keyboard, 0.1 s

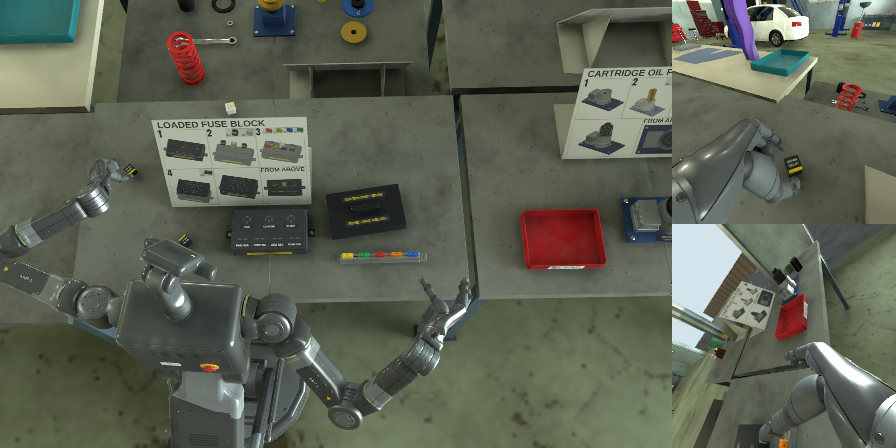R 251 1596 415, -13 24 96, 95 30 6, 96, tips 15 -12 123, 21 106 124, 4 106 125, -13 107 122, -28 104 102. L -663 1713 794, 39 83 40, 71 0 -70, 28, tips 16 -17 124, 15 -77 126, 6 -44 74, -10 -40 66, -22 -39 60. Base. Camera 1783, -2 94 34, 100 2 0

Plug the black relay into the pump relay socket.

L> d1 f7 w6
